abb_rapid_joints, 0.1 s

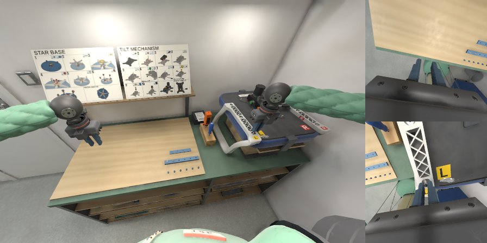R joints 109 83 -115 132 88 -84 45, 534 -430 1070, 0 0 -100, 6 -100 0, 10. L joints 84 78 -89 134 85 -87 60, 535 369 1060, 0 0 -100, 6 -100 0, 26. Torso joints 768. Base. Head -6 43. Camera 142 -9 1533, 72 -7 -69, -10 -100 0
T_ROB_R: MoveAbsJ [109.1,83.0,-115.0,131.6,87.6,-83.9,44.6], vmax, fine, tool0;
T_ROB_R: g_MoveTo 9.6;
T_ROB_L: MoveAbsJ [83.6,77.7,-89.4,133.8,84.8,-86.9,59.8], vmax, fine, tool0;
T_ROB_L: g_MoveTo 25.9;
Set_torso [768.5];
Set_base [0.0,0.0,0.0];
Set_head [-5.7,42.9];

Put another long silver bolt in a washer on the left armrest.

T_ROB_R: MoveAbsJ [108.8,83.0,-115.1,131.6,87.3,-83.6,44.6], vmax, fine, tool0;
T_ROB_R: g_MoveTo 0.0;
